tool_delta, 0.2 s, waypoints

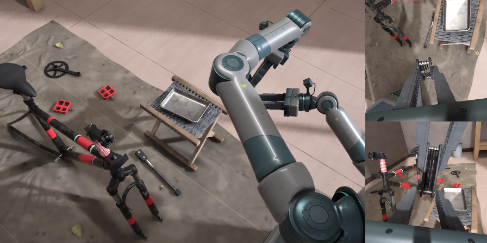R 267 1034 838, -94 26 24, 32 32 89, 43. L 260 968 866, -41 89 -18, 31 33 89, 28. Camera 1596, 1 81 58, 100 -1 0

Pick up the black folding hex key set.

R500500501500500500458 L500500500500500500473
